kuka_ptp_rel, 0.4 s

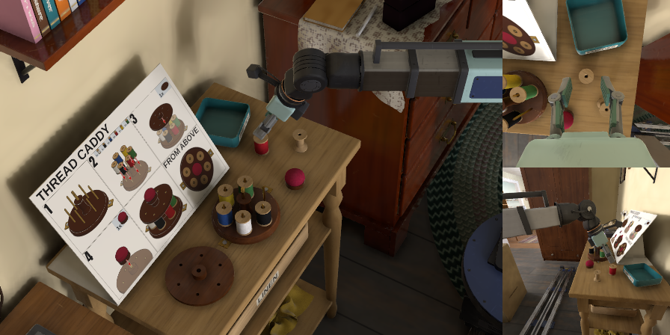R joints 58 94 74 74 -13 -68 -152, 379 -628 858, 5 -48 -87, -100 -10 0, 50. Torso joints 528. Camera 1448 109 2207, -53 -39 -75, -53 85 -7

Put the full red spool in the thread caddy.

PTP_REL {A1 0.22, A2 -1.00, A3 3.0, A4 3.0, A5 0.01, A6 1.02, A7 0.01}
